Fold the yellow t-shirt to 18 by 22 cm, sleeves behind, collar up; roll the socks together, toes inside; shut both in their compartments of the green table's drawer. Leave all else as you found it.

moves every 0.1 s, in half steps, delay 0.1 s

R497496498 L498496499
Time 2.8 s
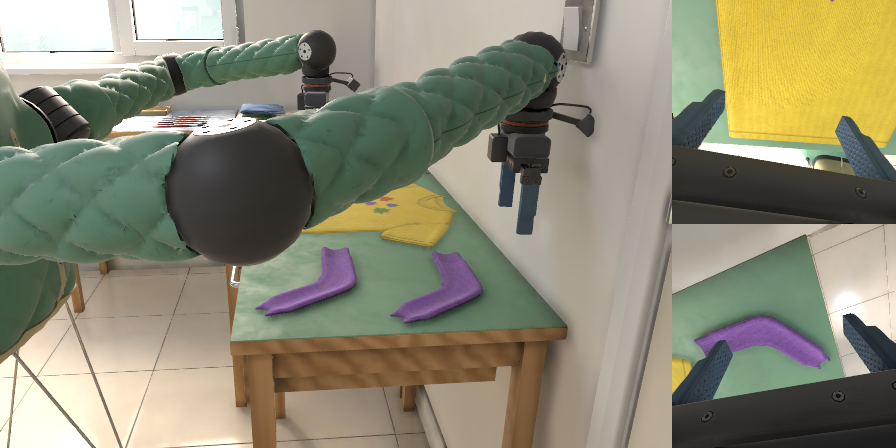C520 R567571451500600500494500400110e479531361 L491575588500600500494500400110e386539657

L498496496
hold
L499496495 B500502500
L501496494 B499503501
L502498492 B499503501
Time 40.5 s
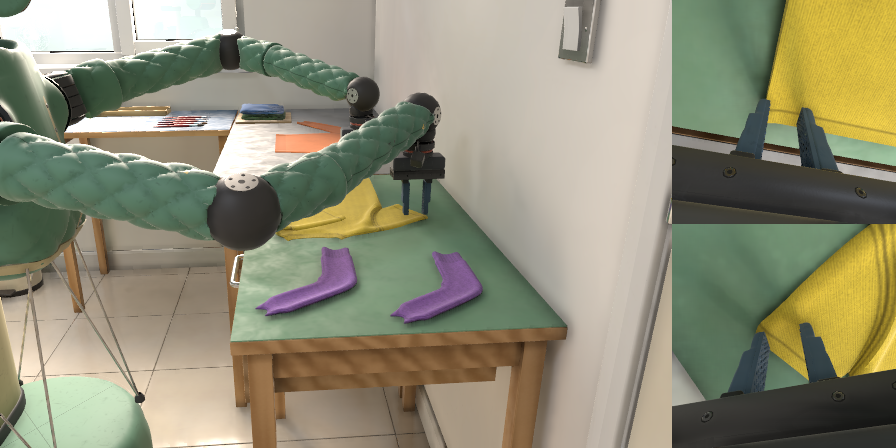C520 R545605552500600500400500492031e463569457 L519605629500600500400500492028e418526704

R497508498e502508513 L499506497
R497504498 L498504499
R498502499
hold
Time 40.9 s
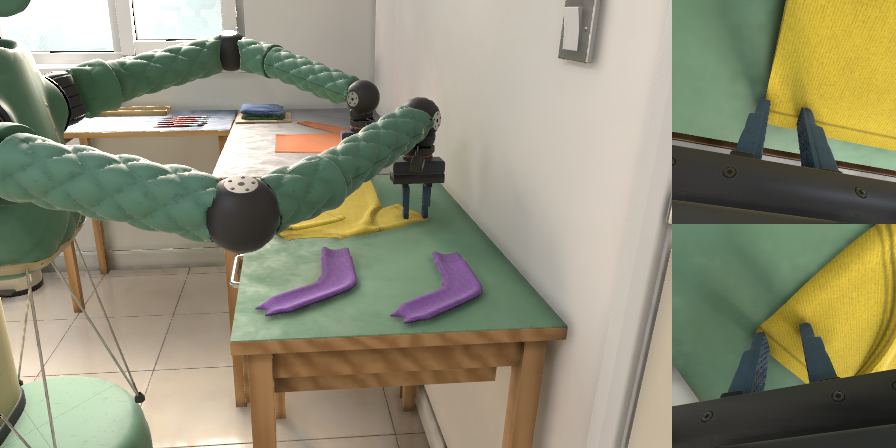C520 R545607552500600500400500492031e463569457 L519607629500600500400500492028e419526704

hold
R496502500500500500494 L494502499500500500492
R492502498500500500490 L490502497500500500490
R489502498500500500490 L488504497500500500490
R488502497500500500490 L488504497500500500491
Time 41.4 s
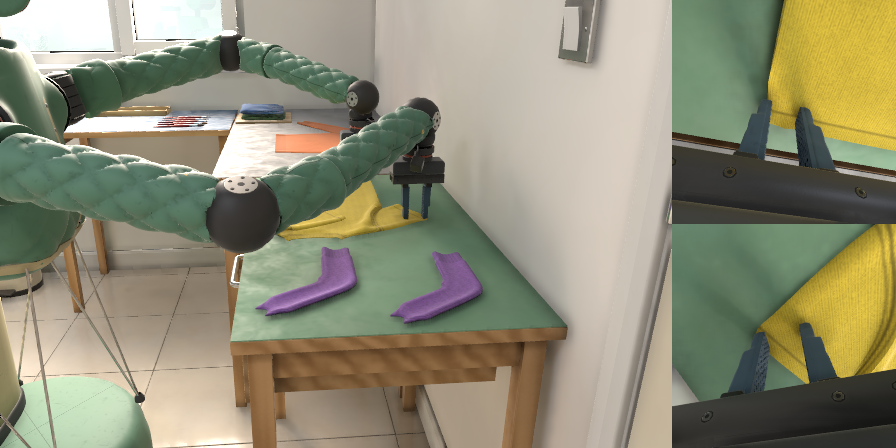C520 R545607552500600500400500492022e463570457 L518607629500600500400500492018e418526704

R490502497502500501490 L488504497500500500491
R490502497502500501491 L489504498500500500495
R490502497500500500494
R490502497
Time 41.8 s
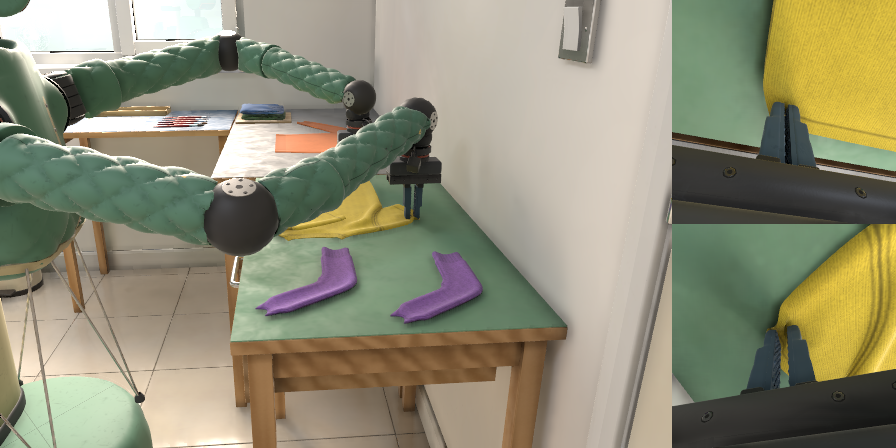C520 R543607552500600500400500491002e462570456 L516607629500600500400500492002e417526705

hold
hold
R497502498
L496502500
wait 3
R492490498 L494498499501500498500
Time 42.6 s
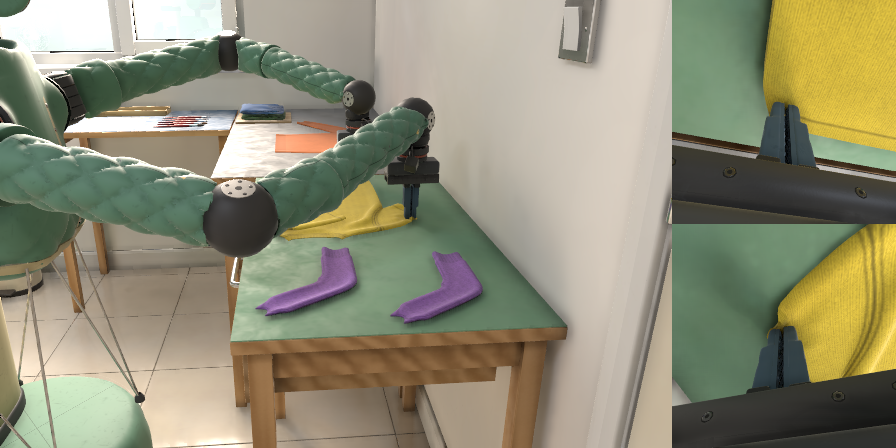C520 R542607552501600500400501491002e462570455 L516607629500600500400500492002e417526705

R490478497501500498500 L494492499
R488466497500500496500 L494484499500500496500
R486458496500500493500 L494478499501500494500e502494497
R483454497501500491500 L492476498502500492500e498490499
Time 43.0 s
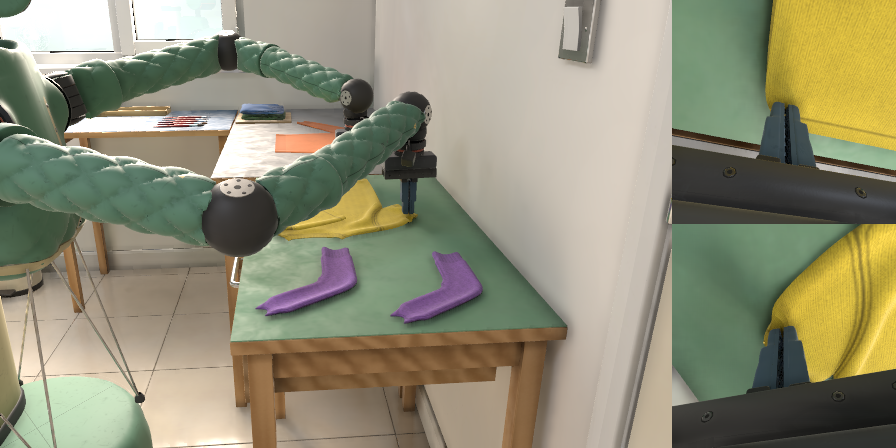C520 R541603552503600500400503491002e462569454 L516605629503600500400503492002e416526706

R481456496502500492500 L490478497501500491500
R479462497502500492500 L492480498501500491500
R474460496502500489500 L492480498502500489500
R468458495501500487500 L488482497502500485500
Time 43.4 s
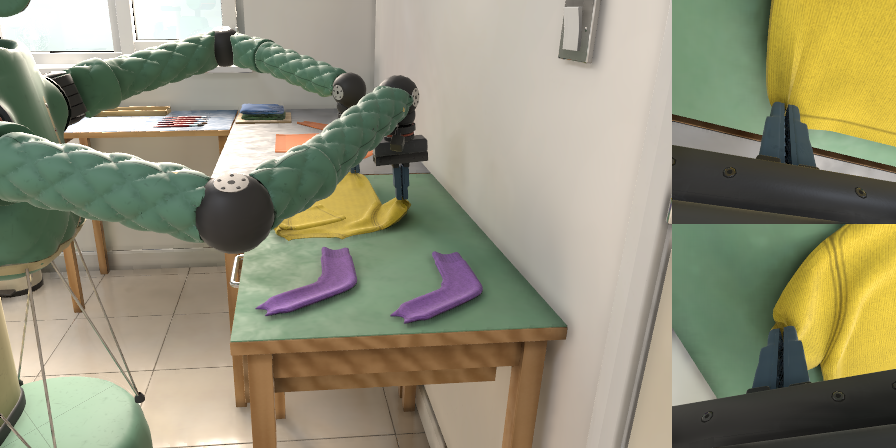C520 R537594552509600501401509491002e461566450 L514601629509600501401509492002e413523708

R464458495500500484500e492490474 L487484499501500482500
R458462496501500482500e492492474 L487484499501500482500
R455466497501500482500e490494471 L486486496501500482500
R455476494503500483500 L486488496501500482500
